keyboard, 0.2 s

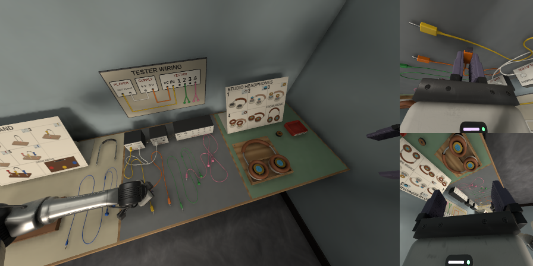R 480 315 156, -16 96 23, -20 20 -96, 94. L -250 682 141, -1 97 23, -70 -17 69, 15. Base. Head 0 54. Camera 736, 0 81 58, 100 0 0

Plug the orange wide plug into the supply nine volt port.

L> a12 r3 w22 i1 e16 j5 x15
